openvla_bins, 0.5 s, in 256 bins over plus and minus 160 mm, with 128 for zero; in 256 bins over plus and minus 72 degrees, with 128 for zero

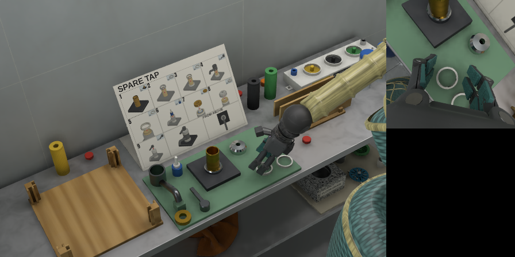R 219 101 1854, -37 55 75, 38 -64 67, 70. Camera 1390, -5 -74 -67

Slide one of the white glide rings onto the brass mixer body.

128 135 134 128 128 128 158
